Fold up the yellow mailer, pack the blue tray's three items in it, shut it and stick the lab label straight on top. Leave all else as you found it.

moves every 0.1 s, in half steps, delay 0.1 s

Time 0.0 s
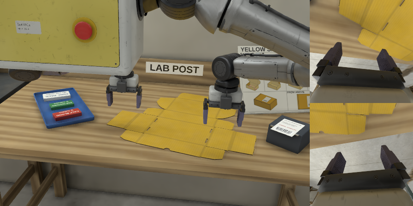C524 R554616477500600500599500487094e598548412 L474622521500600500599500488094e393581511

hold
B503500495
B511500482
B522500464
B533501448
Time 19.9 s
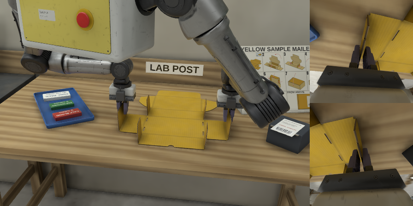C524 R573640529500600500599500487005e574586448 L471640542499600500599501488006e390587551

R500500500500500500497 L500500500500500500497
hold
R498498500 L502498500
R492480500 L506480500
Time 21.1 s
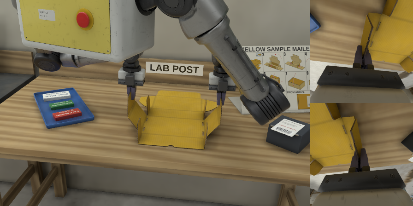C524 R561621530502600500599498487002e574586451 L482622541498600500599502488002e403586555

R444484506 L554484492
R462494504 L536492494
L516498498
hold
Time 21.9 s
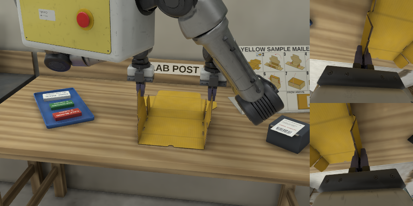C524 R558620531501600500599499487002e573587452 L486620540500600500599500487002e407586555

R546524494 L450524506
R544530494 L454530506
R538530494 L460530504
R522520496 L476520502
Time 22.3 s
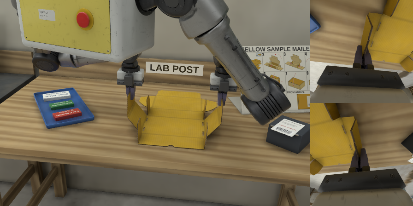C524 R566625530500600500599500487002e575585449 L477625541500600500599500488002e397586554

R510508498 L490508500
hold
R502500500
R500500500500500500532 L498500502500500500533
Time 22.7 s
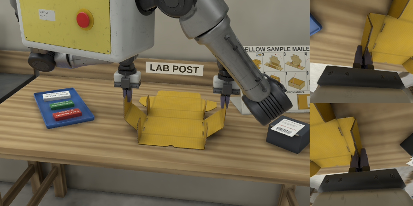C524 R568626530500600500599500487002e575585449 L476626541500600500599500488002e395586554

hold
hold
hold
hold
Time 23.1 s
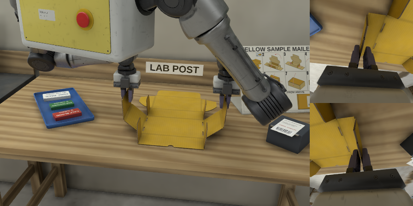C524 R568626530500600500599500487019e575585448 L475626541500600500599500488023e395586554

hold
hold
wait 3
R500496500 L500494500
R500470500 L500470500
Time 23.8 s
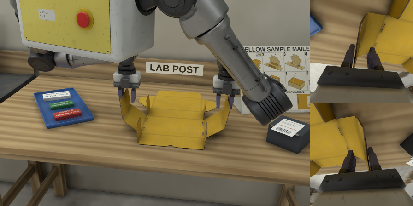C524 R568626530500600500599500487034e575585448 L475626541500600500599500488035e395586554

R498442498500496500493 L504444500500502500540e514486522
R494428490502482500500 L516430500500514500540e530474538
R486434478504466500500 L530432498500532500540e548458552
R476460460508444500500 L550456492500554500540e566458548
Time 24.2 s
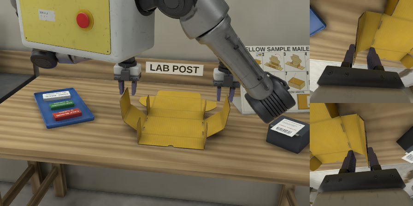C524 R566615528500600501600500495032e580581447 L477615542500600500598500481039e400581561

R466488448510426500493 L568484488500572502539e580468536
R462504440512418500500 L576500486498580502500
R460504440512416500493 L578502488498582500500
R460504442512416500500 L576500492500582498500
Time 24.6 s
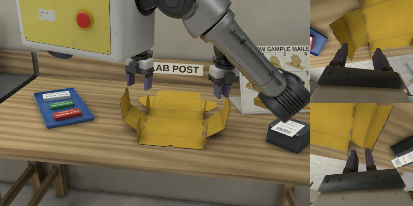C524 R560612518498600508589498545017e585575435 L491611539499600499577500436075e417575566

R460504442512416500495 L576500492500582498500
R460504438512416500500 L578500490500582500500
R460508438514418500497 L578504488500582500500
R462524432516428498500 L574518490500580500500
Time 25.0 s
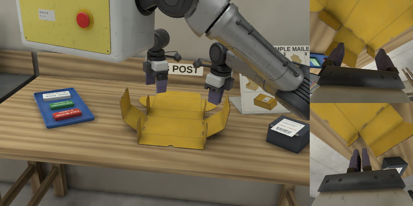C524 R551612506492599514549491587004e590567423 L507612537499600500529500404083e433569568

R466542424520440498500 L564536492500572500500
R476554428520464498500 L540556494500546498500
R486554444518488498500 L516564496500518498500
R494536470512500498500 L500548500500504500500
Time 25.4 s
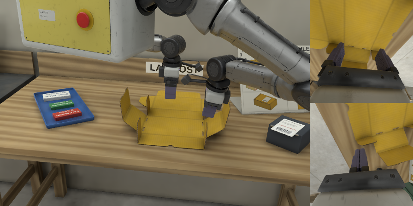C524 R546621491488596524515478596000e590559410 L518620536500600500488500401083e442569565

R496516490 L498520500500500500500
hold
R502500502
R500502500 L498506502
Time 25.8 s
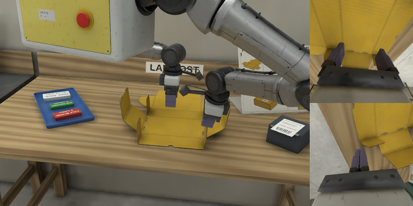C524 R545624489488595527516475595000e590558408 L518624536500600500487500401083e442570564

R502518496 L498536500
R502536492500502500500 L498570500
R500548490 L498596496
R498552492 L496600496
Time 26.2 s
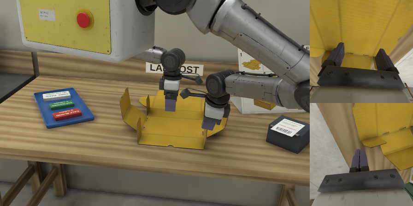C524 R545629488489596527516475595000e589560407 L518634536499600500488500401083e442574560

R500550498 L498586498
R500548500 L500564500
R500544500 L500548502
R500538504 L500536500
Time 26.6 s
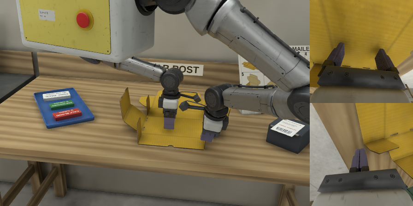C524 R545639487489596527517475595000e586565408 L517650535499600500488500401083e442580554

R500518518 L500524500
R506496534
R506476540
R506470538
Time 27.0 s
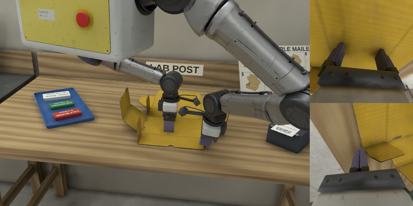C524 R545642492488596527517475595000e585568411 L517651535500600500488500401083e442580554

R506466542
R508466548
R508470554 L498524498500502500500
R506478554
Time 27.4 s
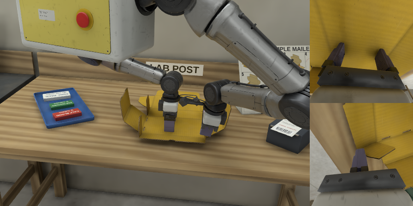C524 R546635499489596526517476596000e586569416 L518651536500600500488500401082e442580554

R506486554
R508492554
R508500554
R508508552
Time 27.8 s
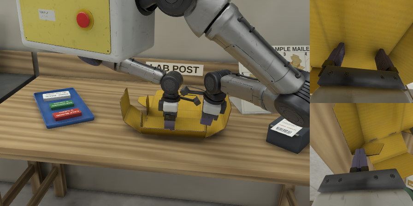C524 R548631509488595527517475595000e585573424 L518651536500600500488500401082e442580554

R506516548
R506520542
R506520524
R502514504
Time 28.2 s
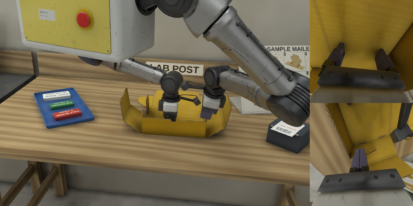C524 R549632519488595528517474595000e584576431 L518651536500600500488500401082e442580554

R500492480
R498470472
R502458498498500502500
R506462536494500502500
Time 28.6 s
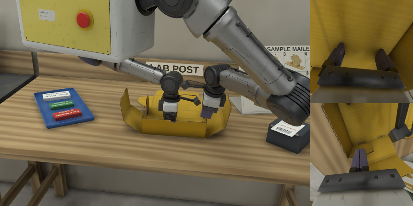C524 R549628517488596527517475595000e586574430 L518651536500600500488500401082e442580554

R512480576492498502500
R512494598492498500500
R516502608490498500500
R516504608490498502500
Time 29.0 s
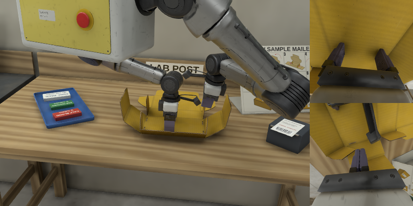C524 R551625533487597522516480597000e583577448 L518651536500600500488500401082e442580554

R518504610490498502500
R516504608490498500500
R516504608490498500500
R516504606492500500500
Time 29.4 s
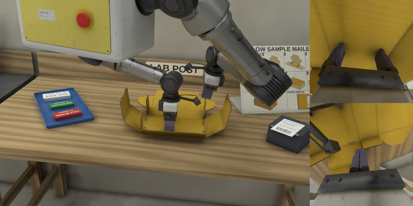C524 R554625556486598514515488598000e577577472 L518651536500600500488500401082e442580554

R514504594492500500500
R512502576494500500500
R508502544496500500500
hold
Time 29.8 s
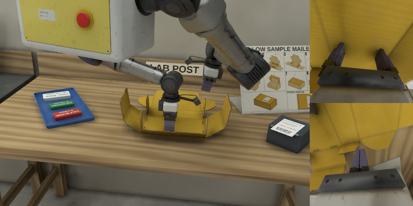C524 R557626574485598509514493599000e569573489 L518651536500600500488500401082e442580554

hold
hold
hold
hold
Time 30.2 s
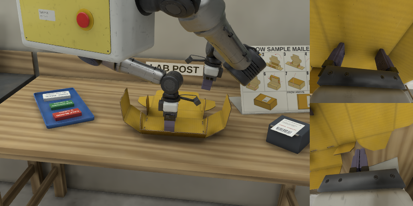C524 R557626575485599509514493599000e569573490 L518651536500600500488500401082e442580554

R502502496
hold
hold
R500502496
hold
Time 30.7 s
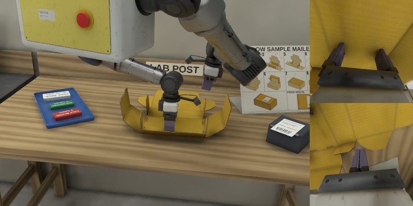C524 R557626575485599509514493599000e570573489 L518651536500600500488500401082e442580554

R500506498
R496528504500496500500
R492556508500494500500
R492572506
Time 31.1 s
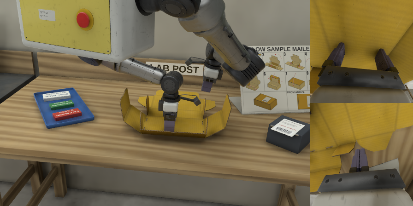C524 R556632576485599508512493599000e567574491 L518651536500600500488500401082e442580554

R496568498
R498544482504500500500
R498518466506500498500
R500494456508500498500
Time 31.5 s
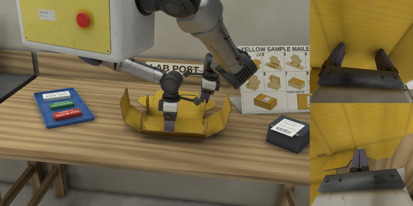C524 R556641573485598510512491599000e565577488 L518651536500600500488500401082e442580554

R498478458510502498500
R496472454510502500500
R494474450510502500500
R492480446510502500500
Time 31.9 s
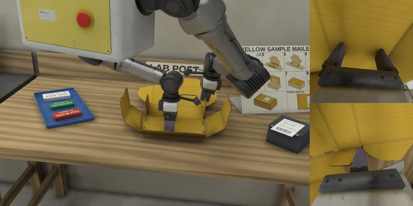C524 R555635567486597520513482598000e572579477 L518651536500600500488500401082e442580554

R490484444508502500500 L496524498
R490490440506502500500
R490498440506500500500
R490504440
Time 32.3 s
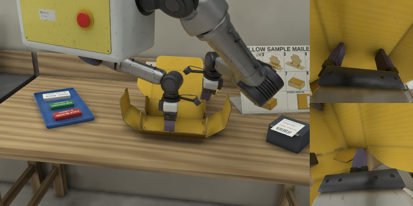C524 R554630557487595527514474596000e577580464 L518651536500600500488500401082e442580554

R490512438500500500500
R492518440
R494522444
R496526458
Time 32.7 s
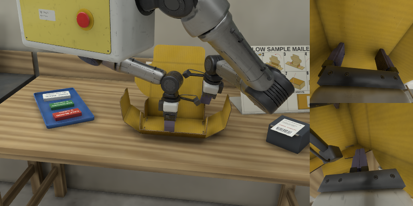C524 R552631547487595528514473595000e579580454 L518651536500600500488500401082e442580554

R498526470 L496518496500500500493
L490492492504500500500
R500516492 L484456486510500500500
R498514498 L478414480514498498500
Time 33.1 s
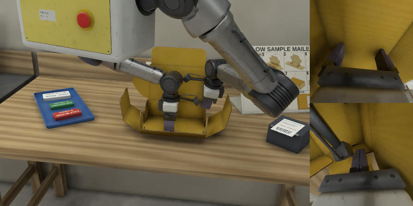C524 R552633543487595528514474595000e580581452 L517648534500600503488503401083e441579555

L476392482516498498500
L462394472518498498500e486472532
R498514498 L446408464520498498500e486476526
L424436452524498498500
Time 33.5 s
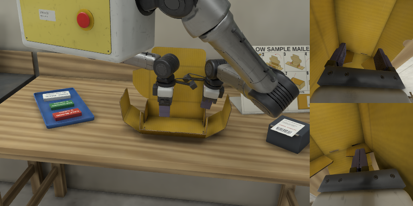C524 R552633543487595528514474596000e580580452 L509627529502599516489516402075e437574562

L410464444526498500500
L410490442524500500500
L422506452520500498500
L450530472512500500500
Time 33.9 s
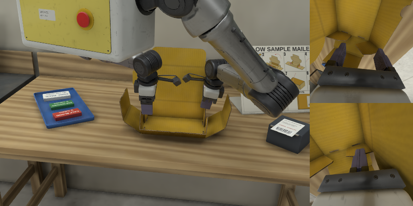C524 R552633543487595528514474596000e580580452 L493623518504595532490532406075e432577561

L478548490
L496538518
L502516536498500500505e486486520
L504500548492500500500
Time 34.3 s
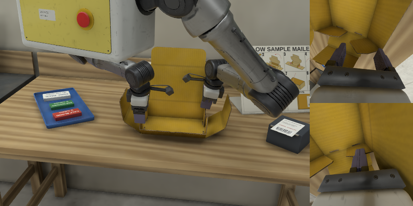C524 R552633543487595528514474595000e580580452 L491630520503594533490534406075e429578561

L504498548486500502511
L502502552482500502500
L502508552480498502511
L502514550480498502500
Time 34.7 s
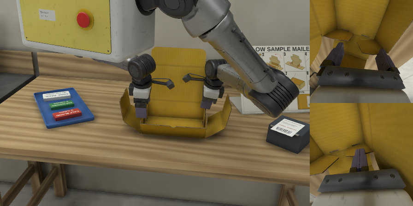C524 R552633543487595528514474595000e580580452 L492629530502598521490521403088e424574566

L504520546478500502500
L502526540474500504500
L500528534474500504493
L500522520484500502500
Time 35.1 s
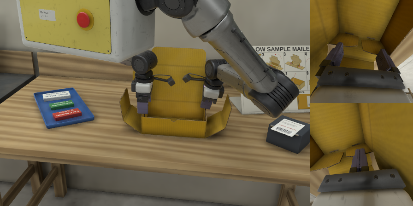C524 R552633543487595528514474595000e580580451 L493632538500600502490502401088e419571569

L498516506494500500500
L498512498
L498512494500500500493
L498512494
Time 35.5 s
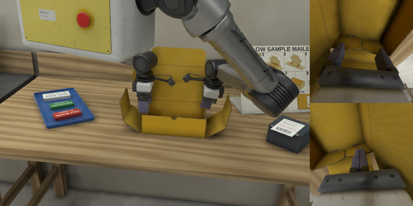C524 R552633543487595528514474596000e580580451 L493633540500600500490500401076e418571569

L500512494500500502493
hold
R498510494496500498500 L498512494498502500493
R494486478486500494500
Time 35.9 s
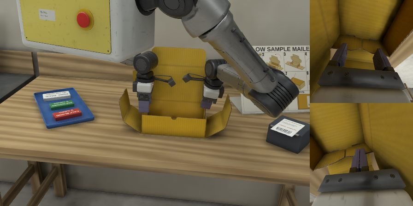C524 R552633543488595527514474596000e580580452 L493633539500600500490500401063e418572569

R494458458474502490513 L498512496500500500496
R504434450466522494500
R522428452464544498500e512486504
R536444464470566506500 L498512496498500500500
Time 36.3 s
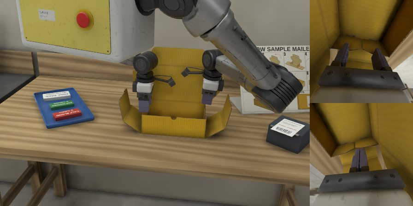C524 R553622534494599509527493596000e583577453 L493633539500600501490501401062e419572569

R544462476476578512500
R548472486480584514500
R550476488480584516500
R558488488480582520500
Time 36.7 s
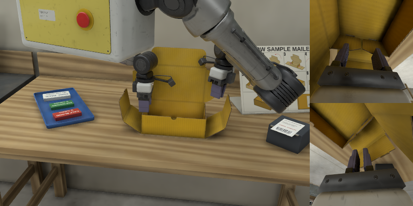C524 R562615531486599499574511566013e583577451 L493633539500600500490500401062e418572569

R570500488480580524500
R582518490480578532500
R592530492482574538500
R590536494486564538500
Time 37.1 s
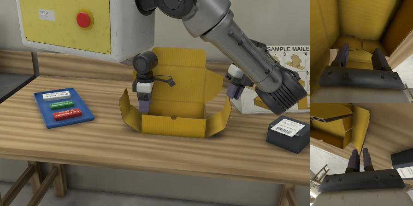C524 R579618529464593499592536515013e583577448 L493633539500600500490500401062e418572569

R576532496490552532500
R544520498496530520500
R516508498
R500502500500502500500
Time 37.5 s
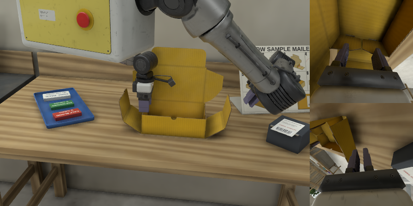C524 R589622528449586505586551491013e583577450 L493633539500600500490500401062e418572569

R500500500500500498500
R496502500
R474518500500500504500
R450540500500502510503
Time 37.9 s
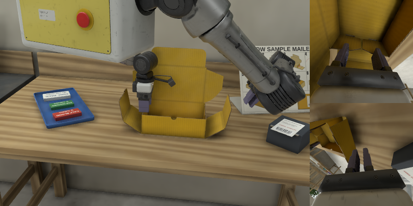C524 R587623528449586506586551491013e582578449 L493633539500600500490500401062e418572569

R444560502502502512500
R452566502502500512520
R454554504502500518500
R450532504502500526517
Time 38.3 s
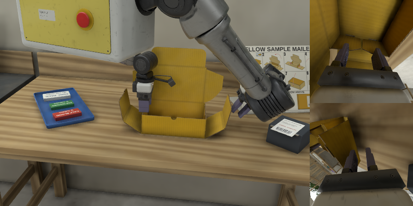C524 R577635529441580507580560491033e576584450 L493633539500600500490500401062e418572569

R446502504502500524500
R444482504502500520500
R442476504
R440480504
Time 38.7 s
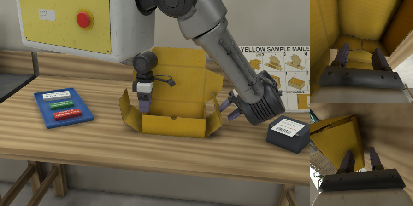C524 R566633530430571508571570491041e572588450 L493633539500600500490500401062e418572569

R438486506
R438494506
R442504506
R448516504500500498500
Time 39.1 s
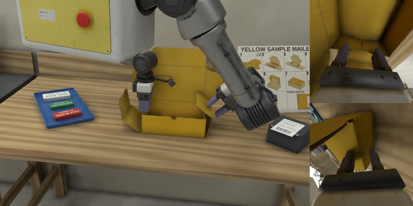C524 R554631532430571508571570491041e568591449 L493633539500600500490500401062e418572569

R462526502498500482500
R474532500496498462500
R488532498492498446500
R494532498492500440497 L498510496498500500504
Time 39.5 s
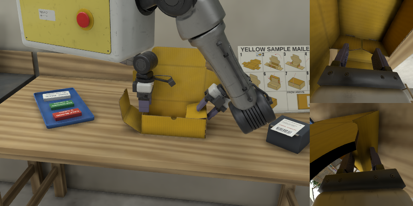C524 R548636533448585506584553490042e567592448 L493633539500600500490500401062e418572569

R496532498494500438500 L498506496
R496532498494500440487 L496504496
R502530500494500444500 L496504496500500502500
R502530498494500452490
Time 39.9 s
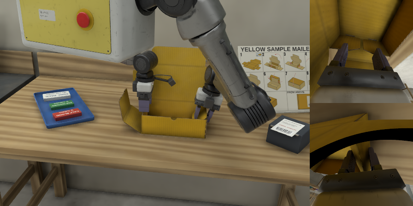C524 R548642533487599502598513488030e566592451 L493633539500600500490500401066e418571569

R502524498496500470490 L496506496
R506518496498500488490
R508514496498500498490
R510512496498500500490
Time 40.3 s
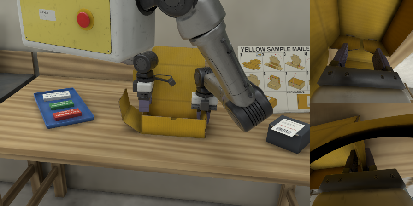C524 R550644533501600500599499488020e565592452 L493633539500600500490500401066e418571569

R512512496500500500490
R512512496500500500491
R510516496
R508522496498500500495
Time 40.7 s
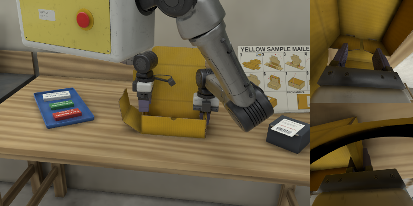C524 R551645532500600501599500488010e566592452 L493633539500600500490500401066e418571569

R506526496
R506530496
R504534494
R504538494
